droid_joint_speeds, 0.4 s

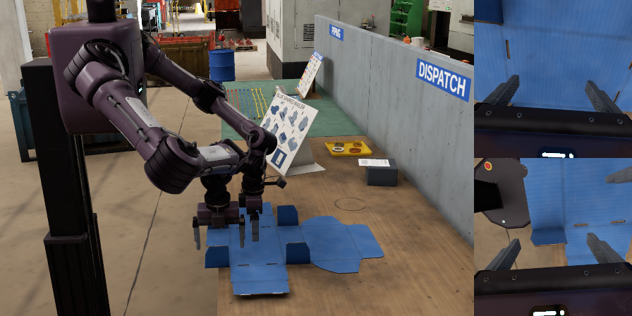R joints 48 40 -87 106 -69 -35 57, 330 -110 80, 0 7 -100, 100 0 0, 110. L joints 52 16 -84 72 -71 -33 138, 432 38 45, 0 0 -100, 0 -100 0, 110. Torso joints 906. Base. Camera 370 -1314 759, 1 94 -34, 100 -3 -4

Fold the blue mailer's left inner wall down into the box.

[-0.11, -0.10, -0.07, -0.34, 0.30, 0.00, -0.31, 0.00, -0.09, -0.08, -0.08, -0.25, 0.25, 0.01, -0.22, 0.00, 0.001, 0.000, 0.000, 0.000]
